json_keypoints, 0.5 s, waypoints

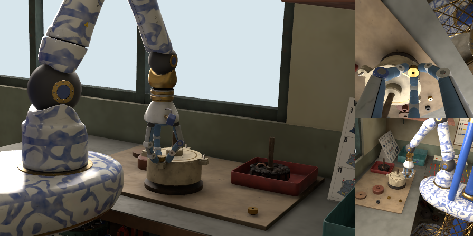R 373 43 116, 0 0 -100, -63 77 0, 22, tips 0 -21 147, 16 9 147, -15 9 147. Base. Camera -406 -1039 473, 60 78 -19, 80 -60 3
{"arm": {"points": [372.4, 42.7, 236.2, 385.9, 26.5, 116.2, 359.3, 59.0, 116.1], "thumb": [0.0, -20.9, 146.8], "index": [16.1, 9.2, 147.3], "middle": [-15.1, 9.0, 146.5]}, "base": [0.0, 0.0, 0.000]}

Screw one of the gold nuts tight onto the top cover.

{"arm": {"points": [372.2, 42.9, 236.2, 370.9, 31.2, 116.2, 374.3, 54.3, 116.1], "thumb": [0.0, -7.0, 140.6], "index": [-1.2, -0.9, 137.6], "middle": [0.1, -0.8, 137.8]}, "base": [-0.2, 0.0, 0.000]}
